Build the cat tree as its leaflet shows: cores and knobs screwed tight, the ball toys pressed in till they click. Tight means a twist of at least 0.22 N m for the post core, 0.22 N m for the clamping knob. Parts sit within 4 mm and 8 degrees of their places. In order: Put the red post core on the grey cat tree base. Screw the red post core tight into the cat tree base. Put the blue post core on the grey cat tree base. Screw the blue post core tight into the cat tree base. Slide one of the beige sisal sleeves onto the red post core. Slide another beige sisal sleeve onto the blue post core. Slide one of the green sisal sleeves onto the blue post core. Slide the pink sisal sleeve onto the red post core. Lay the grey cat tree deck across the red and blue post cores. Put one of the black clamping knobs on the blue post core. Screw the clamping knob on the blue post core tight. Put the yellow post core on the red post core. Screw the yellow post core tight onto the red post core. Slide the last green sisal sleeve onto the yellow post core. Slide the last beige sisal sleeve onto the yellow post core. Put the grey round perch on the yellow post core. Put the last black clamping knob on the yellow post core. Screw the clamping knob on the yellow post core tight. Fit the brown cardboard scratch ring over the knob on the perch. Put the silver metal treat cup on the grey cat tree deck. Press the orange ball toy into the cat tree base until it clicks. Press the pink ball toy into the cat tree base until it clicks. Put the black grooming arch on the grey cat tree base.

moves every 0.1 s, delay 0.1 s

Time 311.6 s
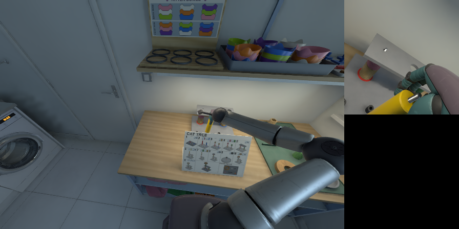C544 R569652390504599513531486594028t516524624i524567625m506568625r490543556l478542551e610581286

hold
hold
hold
hold
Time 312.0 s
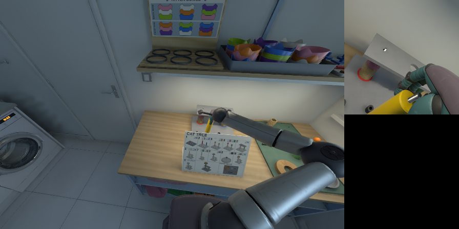C544 R569652390505599513531486594028t516524624i524567625m506568625r490543556l478542551e611584286

R491499500500498500500
R481499501500496500500
R466499502500493500500t501527492e492502517
R453499504500491500500e489503523
R441499505500489500500e485504530
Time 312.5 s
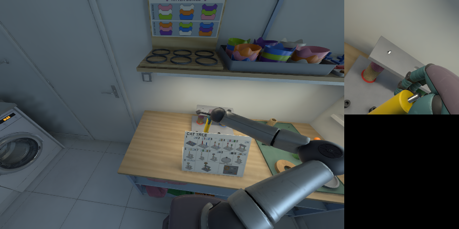C544 R563652390504599513527486595028t515524624i524567625m506568625r490543556l478542551e610584290

R434499506500487500500e480503534
R434498506499487500500t502526492i498489497m500487495e479502534
R440498505499488500500t502525492e479503531
R452498504500490500500m500488495
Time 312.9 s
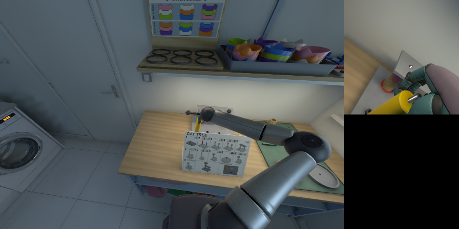C544 R543652393502599513514487598028t515524624i524567625m506568625r490543556l478542551e603585300

R464499502500493501500
R478499501i499489497
R489499500500498501500
R496499499
